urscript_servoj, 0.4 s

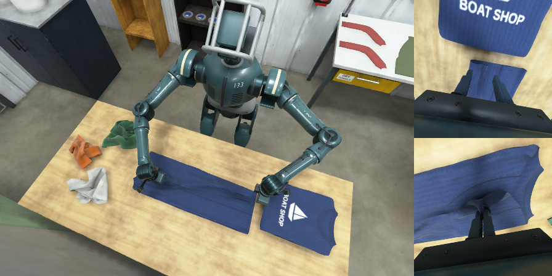R joints 76 26 -83 58 -96 94 32, 556 -213 881, -18 -1 -98, -1 -100 1, 4. L joints 87 56 -94 94 88 -84 -53, 486 307 932, 0 0 -100, 100 -2 0, 45. Torso joints 409. Base. Camera 765 163 1936, -43 -18 -88, -34 94 -3
servoj([1.3307, 0.4583, -1.4439, 1.0089, -1.6778, 1.6361, 0.5540]) # right
rq_move(245) # right
servoj([1.5169, 0.9809, -1.6351, 1.6407, 1.5351, -1.4604, -0.9321]) # left
rq_move(150) # left
set_torso([0.409])
set_base([0.000, 0.000, 0.0000])

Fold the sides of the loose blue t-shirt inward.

servoj([1.3535, 0.5555, -1.4242, 1.2157, -1.6361, 1.7115, 0.6650]) # right
rq_move(241) # right
set_base([0.000, 0.000, 0.0001])
